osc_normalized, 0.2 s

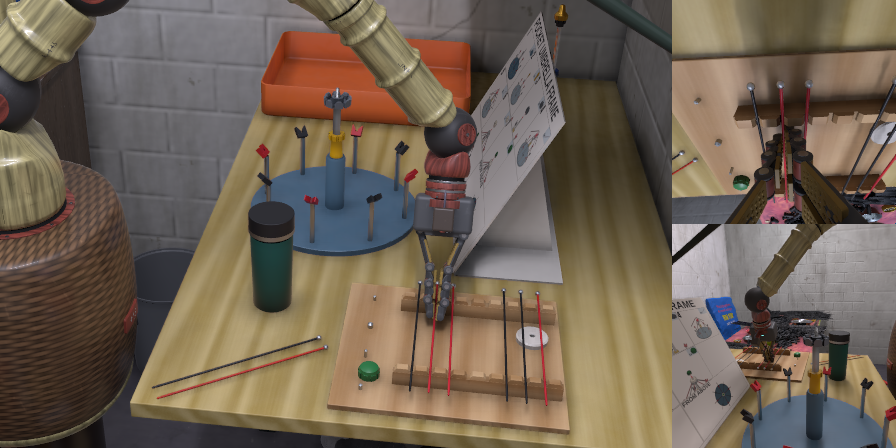R 682 73 898, 0 -42 -91, 100 -1 1, 1. Camera 651 -1213 1831, -9 85 -52, 99 12 2

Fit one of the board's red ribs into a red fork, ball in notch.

[-0.013, 0.019, 0.162, 0.018, 0.004, 0.000, 1.00]
